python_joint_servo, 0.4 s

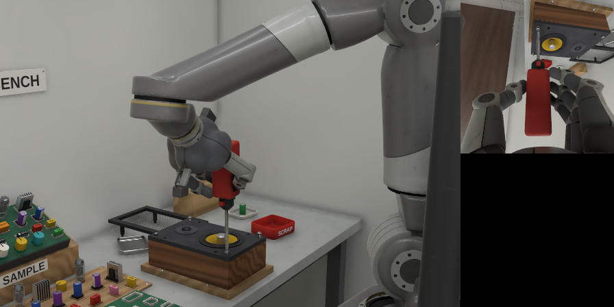R joints -35 -2 8 117 -80 114 1, 402 70 1037, 20 -74 -64, 97 24 2, 35, tips 0 -28 174, 30 29 178, 0 30 178, -30 29 178. Torso joints 573. Base. Camera -342 869 1341, 66 -72 -23, -74 -68 1
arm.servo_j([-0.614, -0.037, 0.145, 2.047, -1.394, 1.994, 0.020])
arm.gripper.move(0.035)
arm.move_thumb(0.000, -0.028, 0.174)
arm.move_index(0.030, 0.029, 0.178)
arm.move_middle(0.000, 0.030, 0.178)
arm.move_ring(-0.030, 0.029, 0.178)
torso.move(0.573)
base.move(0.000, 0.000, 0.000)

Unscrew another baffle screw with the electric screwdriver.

arm.servo_j([-0.578, 0.049, 0.120, 1.910, -1.432, 1.987, -0.053])
arm.gripper.move(0.020)
arm.move_thumb(0.000, 0.008, 0.157)
arm.move_index(0.030, 0.007, 0.170)
arm.move_middle(0.000, 0.007, 0.170)
arm.move_ring(-0.030, 0.006, 0.171)
